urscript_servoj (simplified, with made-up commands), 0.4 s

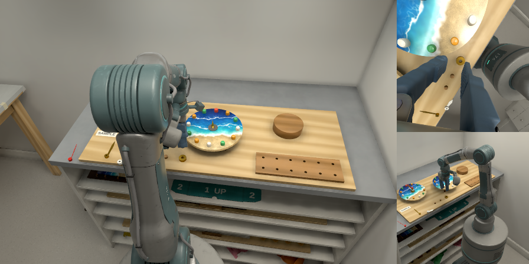R joints -9 6 119 -2 61 -94, 410 53 96, -11 -5 -99, -97 -23 11, 33. Torso joints 49. Base. Camera -201 -171 789, 68 19 -71, 21 -98 -5
servoj([-0.1566, 0.1015, 2.0792, -0.0337, 1.0715, -1.6343])
rq_move(160)
set_torso([0.049])
set_base([0.000, 0.000, 0.0000])

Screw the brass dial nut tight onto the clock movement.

servoj([-0.1763, 0.1485, 2.1232, -0.0420, 1.0382, -1.7209])
